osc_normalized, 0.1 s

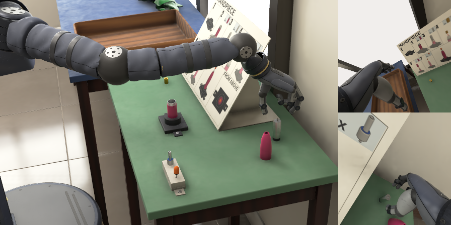R 674 -586 98, 0 0 -100, 96 -29 0, 57, tips 15 11 124, 24 83 125, 6 83 125, -10 40 66, -22 39 60. L 508 -23 334, 0 0 -100, -100 0 0, 96, tips 15 12 123, 21 -106 124, 4 -106 125, -13 -107 122, -28 -104 102. Base. Camera -37 -1609 822, 31 80 -51, 92 -39 -6

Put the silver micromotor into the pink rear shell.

[0.002, -0.002, -0.040, 0.000, 0.000, 0.000, -0.08, 0.001, 0.022, 0.000, 0.003, -0.023, 0.000, 0.000, -0.026, 0.000, 0.000, 0.000, 0.000, 0.000, 0.000, 0.000, 0.000, 0.000, 0.000, 0.000, 0.000, 0.000, -1.00, 0.000, 0.000, 0.000, 0.000, 0.000, 0.000, 0.000, 0.000, 0.000, 0.000, 0.000, 0.000, 0.000, 0.000, 0.000, 0.000, 0.000, 0.000]
